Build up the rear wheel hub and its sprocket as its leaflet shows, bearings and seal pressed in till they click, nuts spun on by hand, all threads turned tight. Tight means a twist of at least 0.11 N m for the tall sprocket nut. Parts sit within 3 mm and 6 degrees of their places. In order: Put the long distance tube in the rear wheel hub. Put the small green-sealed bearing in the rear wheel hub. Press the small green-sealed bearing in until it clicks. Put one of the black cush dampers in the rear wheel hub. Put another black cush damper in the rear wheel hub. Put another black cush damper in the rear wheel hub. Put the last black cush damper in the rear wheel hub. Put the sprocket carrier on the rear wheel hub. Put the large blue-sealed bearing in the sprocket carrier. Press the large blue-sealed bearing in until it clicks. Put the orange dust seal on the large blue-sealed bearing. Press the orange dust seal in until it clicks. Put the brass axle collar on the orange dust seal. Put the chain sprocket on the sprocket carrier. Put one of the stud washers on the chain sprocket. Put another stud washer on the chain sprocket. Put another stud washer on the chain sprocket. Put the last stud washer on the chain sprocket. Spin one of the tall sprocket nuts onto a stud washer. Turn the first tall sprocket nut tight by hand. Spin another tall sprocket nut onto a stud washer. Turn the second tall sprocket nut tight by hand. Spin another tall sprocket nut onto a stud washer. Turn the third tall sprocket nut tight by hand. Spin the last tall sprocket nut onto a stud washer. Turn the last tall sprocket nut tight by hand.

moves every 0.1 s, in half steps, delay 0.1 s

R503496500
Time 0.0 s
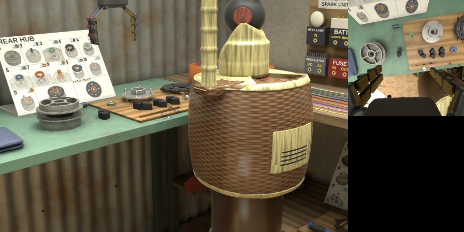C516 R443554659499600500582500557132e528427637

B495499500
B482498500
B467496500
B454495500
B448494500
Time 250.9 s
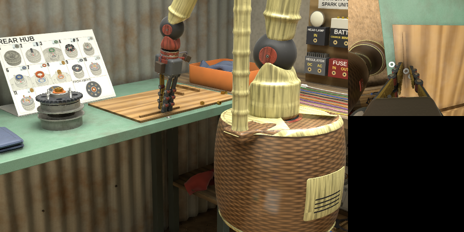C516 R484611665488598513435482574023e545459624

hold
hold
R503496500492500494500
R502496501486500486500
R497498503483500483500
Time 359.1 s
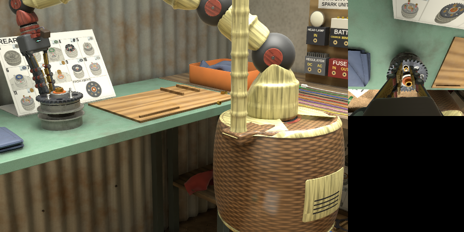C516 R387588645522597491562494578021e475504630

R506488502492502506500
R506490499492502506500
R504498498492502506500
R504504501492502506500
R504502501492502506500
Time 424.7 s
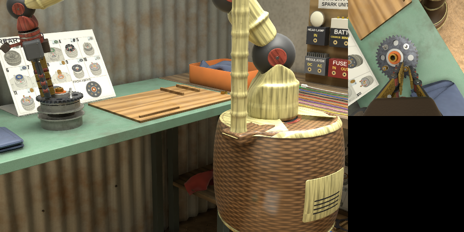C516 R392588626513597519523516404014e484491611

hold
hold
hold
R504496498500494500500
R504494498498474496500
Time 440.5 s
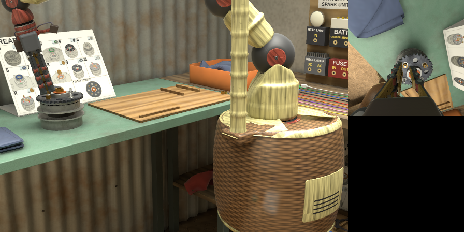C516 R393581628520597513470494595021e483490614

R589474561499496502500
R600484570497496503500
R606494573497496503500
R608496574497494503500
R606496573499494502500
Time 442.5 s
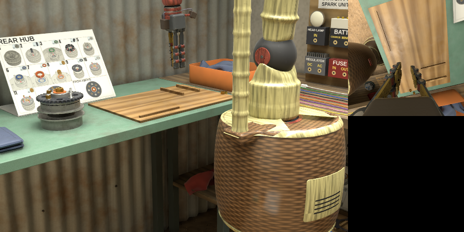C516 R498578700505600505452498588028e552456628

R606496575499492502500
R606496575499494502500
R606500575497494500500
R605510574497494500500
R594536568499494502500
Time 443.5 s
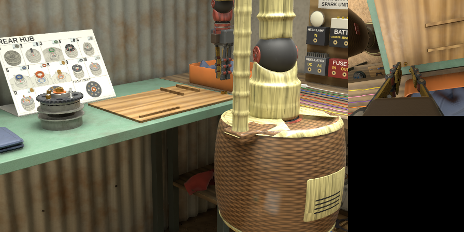C516 R542601731500600499443501582028e560464653

R500540500
hold
hold
R501496498500498500500
hold
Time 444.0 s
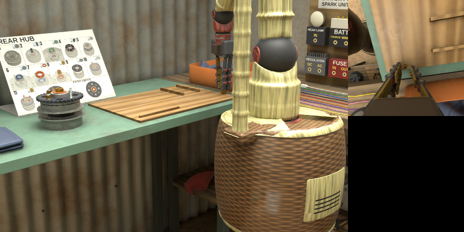C516 R542606731500600500442500582028e559466656

R500498500
hold
hold
R498496496
hold
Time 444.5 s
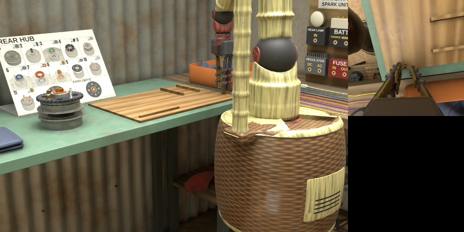C516 R542607731500600500442500582028e559466656

hold
R498498499
hold
hold
R501500496500470500500
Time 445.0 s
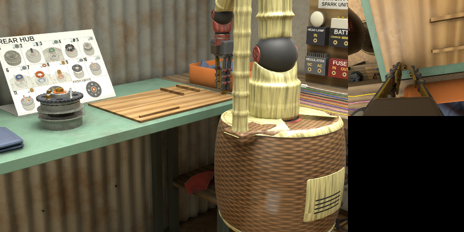C516 R541607731500600500442500582028e559466657

R504506493500438500500
R504510493500430500500
R503512497502440501500
R501512498502464501500
R501510498500486500483
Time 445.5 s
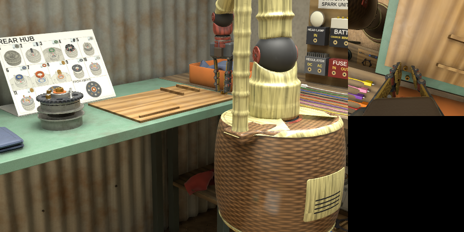C516 R542610731500600500411500545028e558467658

hold
hold
hold
hold
hold
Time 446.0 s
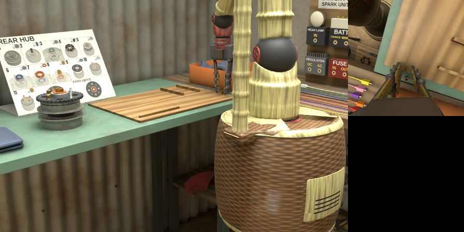C516 R542611731500600500410500544021e558468658

hold
hold
R500498497500500500496
R500498497500500500496
R500498497500500500505
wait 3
R500466497500498500500
R497430495500494500500
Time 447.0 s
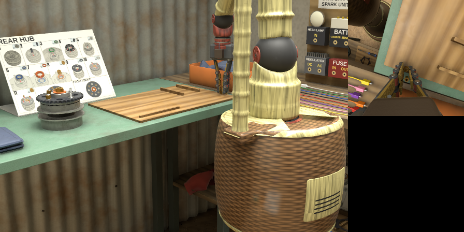C516 R542609730500600500410501544013e558467657

R488398493502490501500
R477390484499488502500
R456394471497484500500
R435408459498482499500
R415440445500482500500
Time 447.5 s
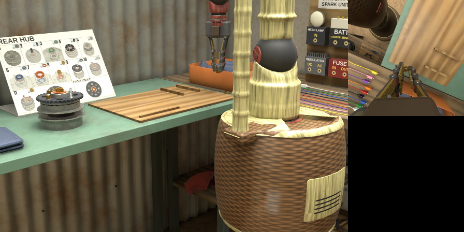C516 R533584725500600500406500533013e559458641

R403468435499482502500
R399488431497480500500
R396494431499478502500
R396498431499478502500
R396498431497478503500
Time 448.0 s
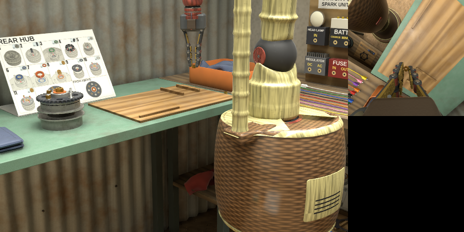C516 R510580710501600501402501517013e555456634

R397498433497478503500
R397498433499478504500
R397498433500478503500
R397498430499478502500
R396498431499478502500
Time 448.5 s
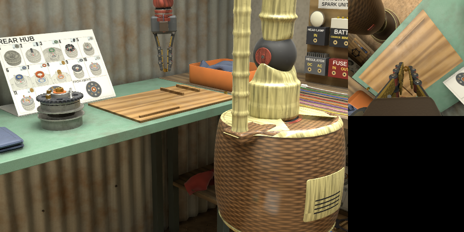C516 R480580691501600501400501496013e546457630

R397498433497478503500
R397498433497478503500
R399498431497478503500
R396498431499478502500
R396496431499478502500
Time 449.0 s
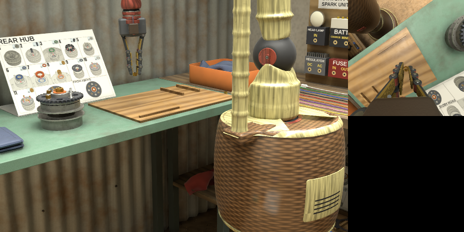C516 R452580674501600500403501477013e532461630

R397498433500480503500
R399498431499480504500
R399498431497482503500
R397496433499482502500
R400500435499484502500
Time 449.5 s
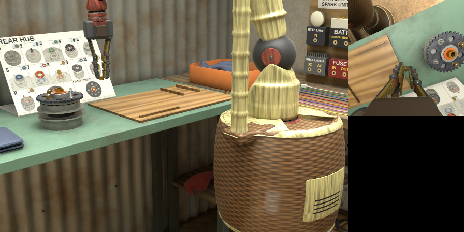C516 R425580657501600500408502460013e516467627

R406500438500486503500
R421502448500490503500
R441502459500492503500
R470502477
R491498492
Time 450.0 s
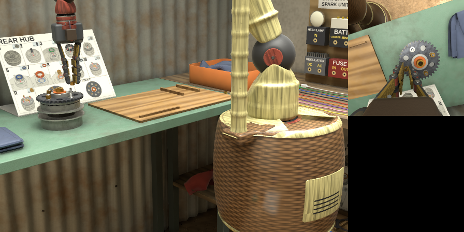C516 R407581645501600501412502452013e503474624

hold
R503496500499500502500
hold
hold
R503496500
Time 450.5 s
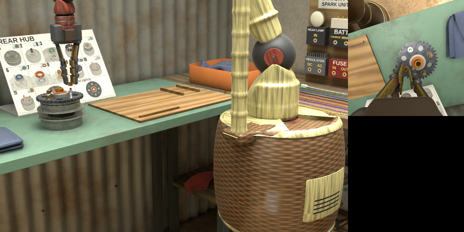C516 R407581645500600500412500452013e503474624

hold
R504494501
R506494502
hold
hold
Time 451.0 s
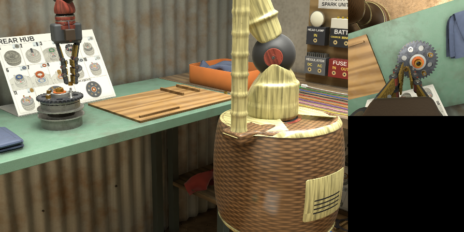C516 R407581645500600500412500452013e503474624

hold
R498502512
R495506522
R497508519
R502504507
R505502497
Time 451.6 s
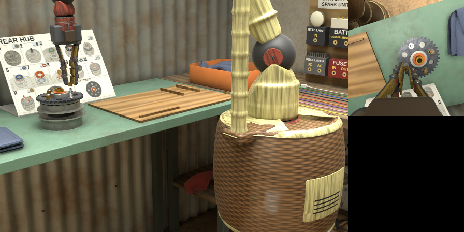C516 R406583649500600500412500452013e502475626

R505502494
R505502497
R503504500
R502504501
R503504500
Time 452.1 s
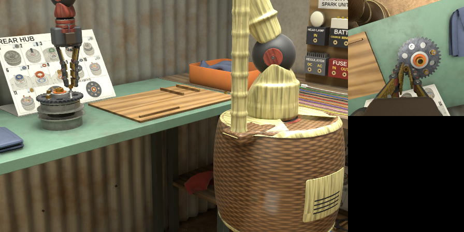C516 R406584648500600500412500452013e501476625

R503502500
R503500500
R503500500
R503498500
hold
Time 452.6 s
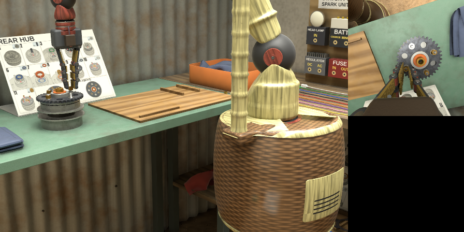C516 R406586648500600500412500452013e501476626

hold
R503496500500500500510
R503496500500500500507
hold
hold
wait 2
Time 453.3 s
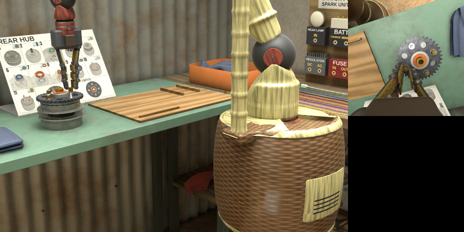C516 R406586648500600500412500452020e501476626

hold
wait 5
R503500500488498508500
R504502501477494515500
R509502505472492518500
R507498504473492519500
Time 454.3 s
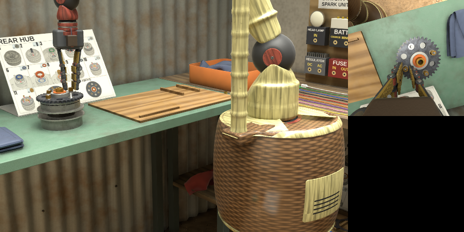C516 R406587648494599490414490451020e504475629

R504498501483494514500
R503496500493498505491
hold
R501498498500500500500
hold
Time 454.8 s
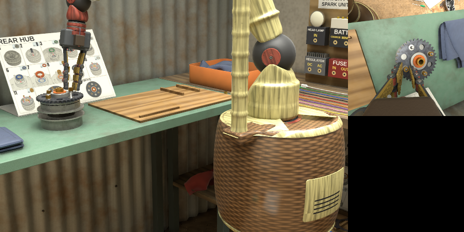C516 R406587649487597480416479449020e506475631

hold
hold
hold
hold
R503494500498508499495
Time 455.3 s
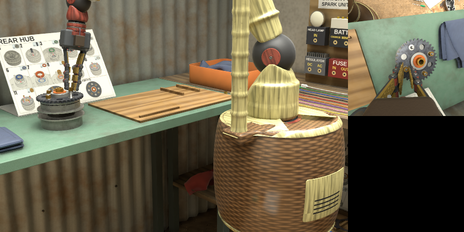C516 R407587649487597480416479449015e506475631

R503494500494544492500
R503494500490584484500
R503496500487606479500
R503496500485612477500
R503496500485612477500
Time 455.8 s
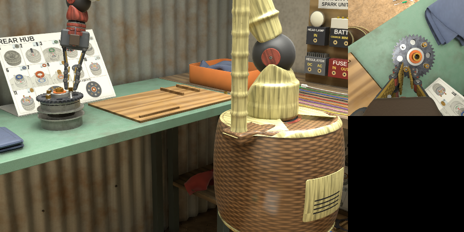C516 R406587649487597480401489507014e506474632

R503496500486612476500
R503498500486612476500
R504498498486612476500
R504498498485612477500
R504498498485610477500
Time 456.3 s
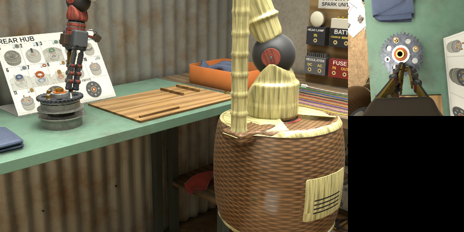C516 R406587649487597480454511588014e506474631

R504498498485610477500
R504498498486612476500
R504498498485612477500
R504498498485612477500
R504498498484612479500
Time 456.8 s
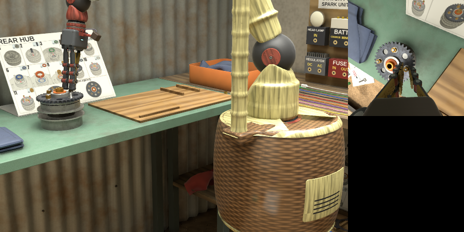C516 R406587649487597481542523588014e505474631

R503496497485612477500
R503496497485612477500
R501496498485612477500
R501496498484612479500
R501496498487612479500
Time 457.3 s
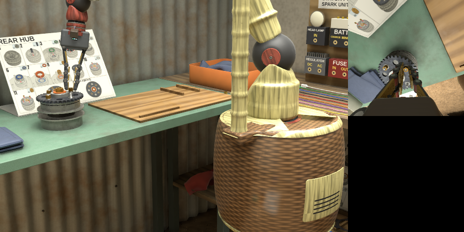C516 R406587649488597480599512497014e505474632

R501496498487612479500
R501498498485612477500
R501498498485612477500
R501498498485612477500
R501498498487612479500
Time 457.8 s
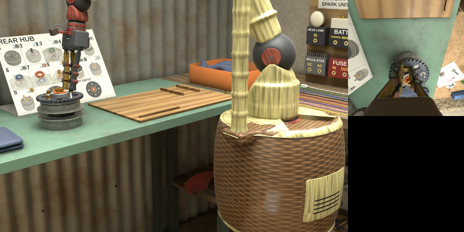C516 R407587649488597480551489415014e505473632

R501498498487604479500
R501498498490566487500
R501498498497526495500
hold
hold
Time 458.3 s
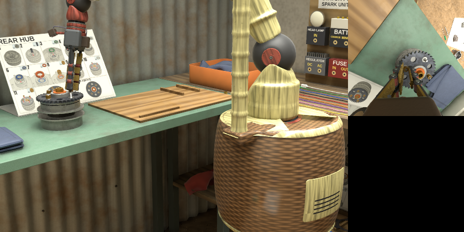C516 R407587649488597480492479402014e504473632

R501498498499500502510
R501498498499500502507
hold
hold
R504494501500490503500
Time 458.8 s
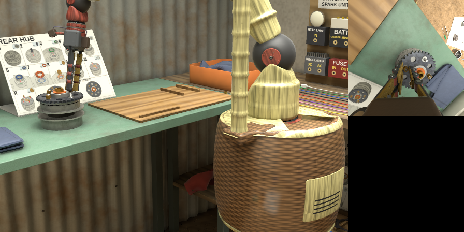C516 R406587649487597480492479403023e504473632

R504490501507452511500
R503486500512408520500
R501486498514386524500
R503490500514382524500
R503494500515382526500
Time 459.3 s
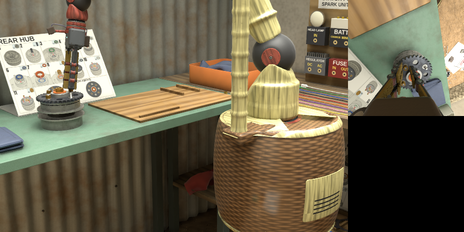C516 R406586649487597480554490417021e505473632

R503494500515382526500
R503496500515382526500
R503496500514382524500
R503496500515382523500
R503496500516382524500
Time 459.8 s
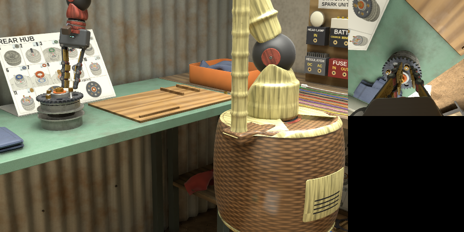C516 R406586649487597480599514507021e505473632

R503496500515382526500
R504496501514382524500
R503494500514382524500
R503496500515382526500
R504498498515382526500
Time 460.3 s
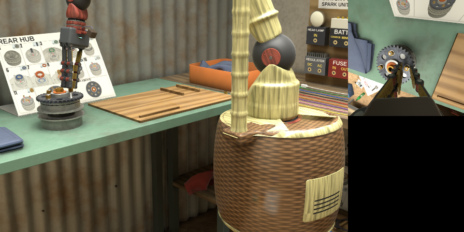C516 R406585649487597480547524585021e506474632

R504496498515382526500
R503496500514382524500
R503496500515382523500
R503500500516382524500
R501500498515382526500
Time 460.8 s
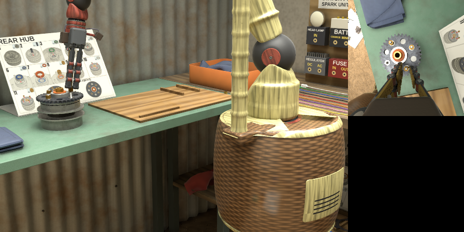C516 R406586649488597480444510582021e506474632

R503502500515382526500
R504502501514382524500
R504502498514382524500
R503500500514390524491
R503498500510428516500
